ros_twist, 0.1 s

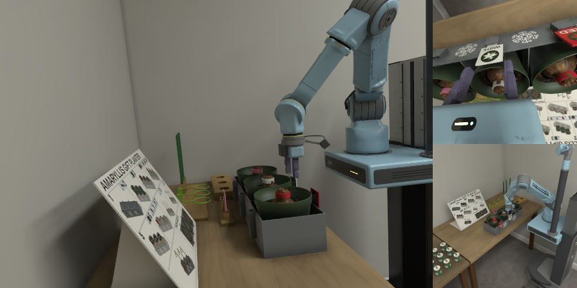R 410 208 148, 0 1 -100, -2 100 1, 58. Base. Camera 684 1058 369, -5 -99 -12, -99 6 -9

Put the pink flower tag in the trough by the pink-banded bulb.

twist: {linear: {x: 0.156, y: -0.010, z: 0.072}, angular: {x: 0.00, y: 0.00, z: 0.00}}
gripper: {position: 0.058}
cmd_vel: {linear: {x: 0.000, y: 0.000}, angular: {z: 0.00}}
